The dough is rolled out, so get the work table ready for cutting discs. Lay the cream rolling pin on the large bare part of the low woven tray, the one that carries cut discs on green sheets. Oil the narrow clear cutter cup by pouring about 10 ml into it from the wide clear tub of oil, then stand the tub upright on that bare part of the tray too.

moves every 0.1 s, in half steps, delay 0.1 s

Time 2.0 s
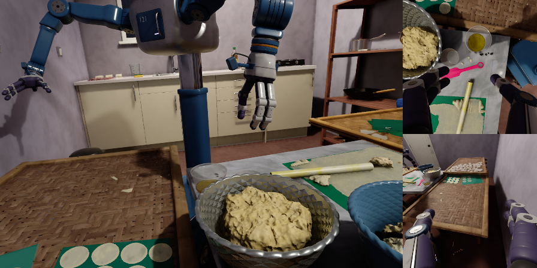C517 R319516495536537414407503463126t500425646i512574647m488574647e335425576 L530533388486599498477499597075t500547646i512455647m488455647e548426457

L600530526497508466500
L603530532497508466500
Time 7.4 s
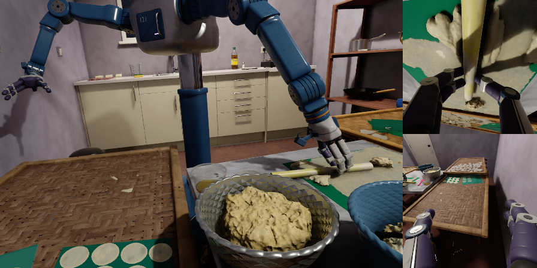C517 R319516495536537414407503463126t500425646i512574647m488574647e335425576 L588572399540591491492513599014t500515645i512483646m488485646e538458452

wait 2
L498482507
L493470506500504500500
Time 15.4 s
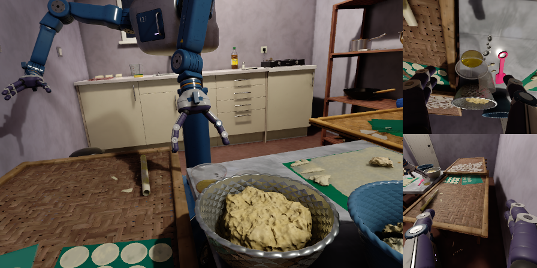C517 R319516495536537414407503463126t500425646i512574647m488574647e335425576 L495550400511589455597501526125t500572646i512430647m488430646e512420447

L509496502500500498500
L507498504
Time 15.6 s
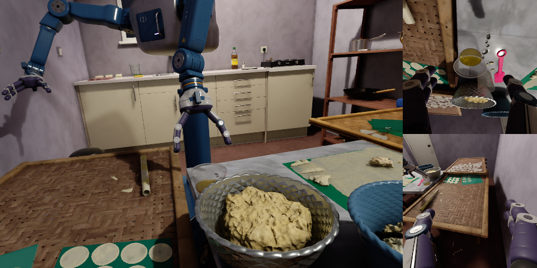C517 R319516495536537414407503463126t500425646i512574647m488574647e335425576 L495549400511589455597501525125t500572646i512430647m488430646e512420447

hold
hold
hold
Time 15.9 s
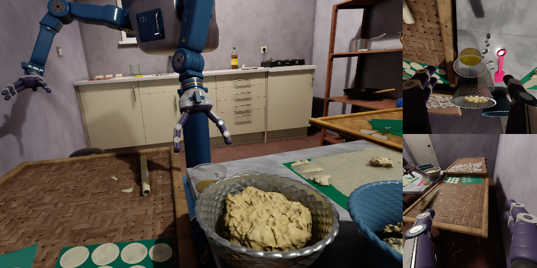C517 R319516495536537414407503463126t500425646i512574647m488574647e335425576 L495549399512588455597500525125t500572646i512430647m488430646e512420447

L510498506
hold
L510500506
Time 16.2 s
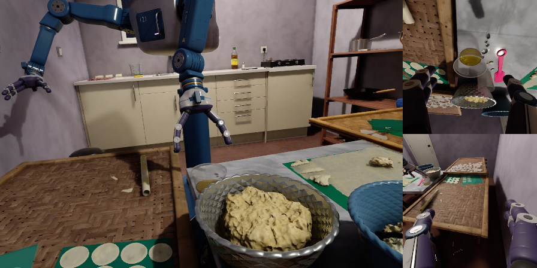C517 R319516495536537414407503463126t500425646i512574647m488574647e335425576 L495549400512588455597500525125t500572646i512430647m488430646e512420447

hold
hold
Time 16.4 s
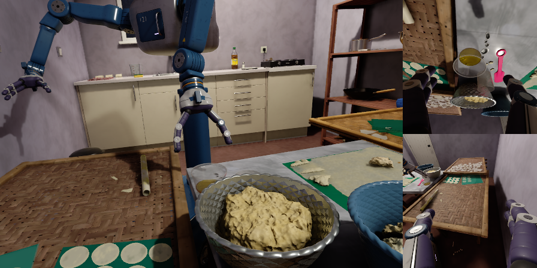C517 R319516495536537414407503463126t500425646i512574647m488574647e335425576 L496549400512588455597500525125t500572646i512430647m488430646e513421447

hold
L508506498t500489500i500510500m500505500
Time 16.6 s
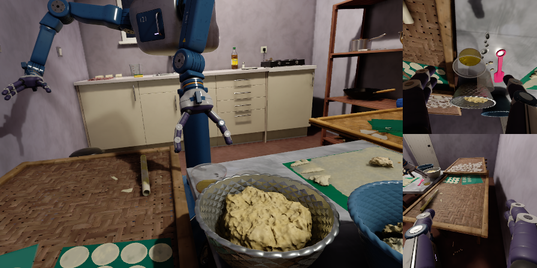C517 R319516495536537414407503463126t500425646i512574647m488574647e335425576 L496550400512588455597500525125t500572646i512430647m488430646e513421447

L510516491
L511528485t500496499i500504500m500505500
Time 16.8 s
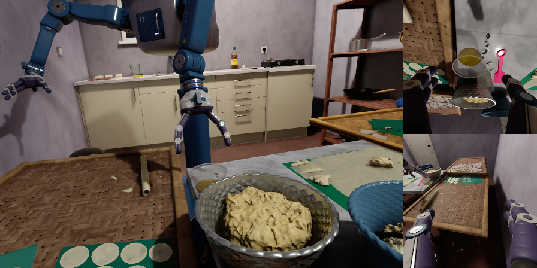C517 R319516495536537414407503463126t500425646i512574647m488574647e335425576 L496551398512588455597500526110t500563646i512438647m488434647e511422446

L512536482t500500499i500502500m500505500
L512538482m500505500
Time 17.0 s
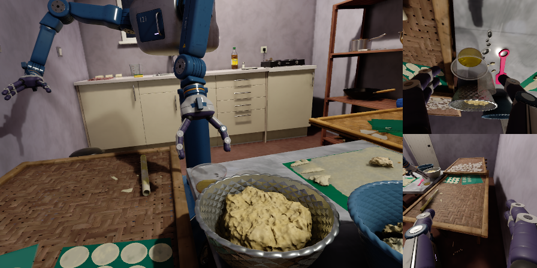C517 R319516495536537414407503463126t500425646i512574647m488574647e335425576 L497556396512588455597500526109t500563645i512438647m488437647e508426445

L511538487500500498500t500498500
L510538491t500499501i500502500
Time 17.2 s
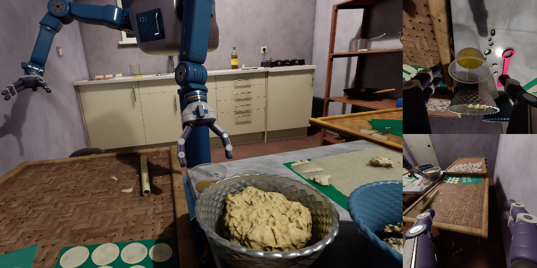C517 R319516495536537414407503463126t500425646i512574647m488574647e335425576 L497560393512588455597500525106t500563645i512439647m488439647e505430444

L511534495t500494502i500506501m500505501
L510526498t500498500i500501500m500502500
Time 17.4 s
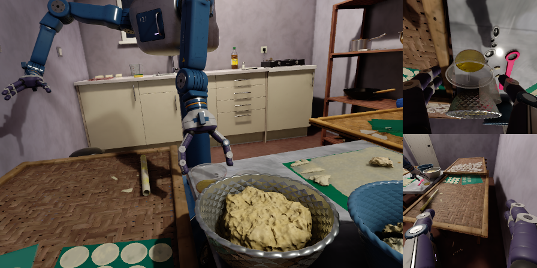C517 R319516495536537414407503463126t500425646i512574647m488574647e335425576 L497564392512588455597500526103t500561646i512441647m488441647e503434444

L509522502t500495500i500503500m500504500
L509518504t500502499i500497499m500498500
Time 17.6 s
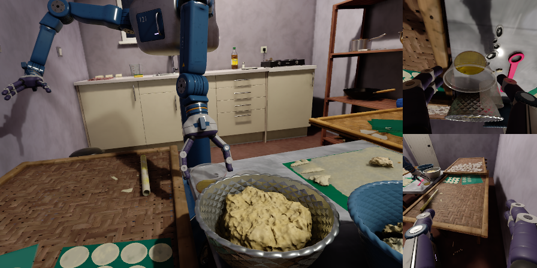C517 R319516495536537414407503463126t500425646i512574647m488574647e335425576 L498567391512588455597500525099t500559646i512442647m488443647e501437444

L510512506
Lm500497500
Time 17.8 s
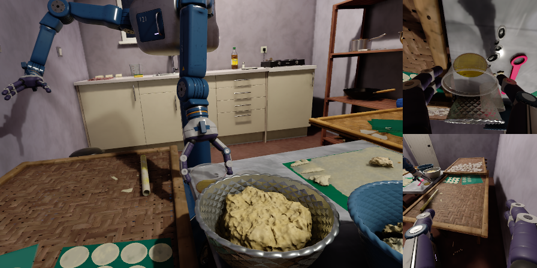C517 R319516495536537414407503463126t500425646i512574647m488574647e335425576 L498568391512588455597500525102t500560646i512441647m488441647e500438444

L508500508i500499500
hold
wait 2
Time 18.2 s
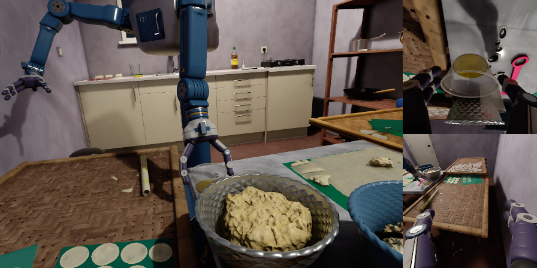C517 R319516495536537414407503463126t500425646i512574647m488574647e335425576 L498568391512588455597500525104t500561646i512440647m488440647e500439444

hold
L508500506
hold
L506498509
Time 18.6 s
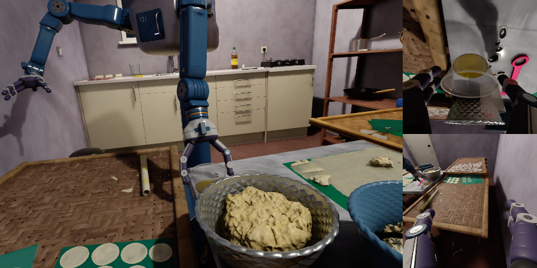C517 R319516495536537414407503463126t500425646i512574647m488574647e335425576 L498569390512588455597500525104t500561646i512440647m488440647e500439444

hold
hold
Lt500494500i500505500m500504500
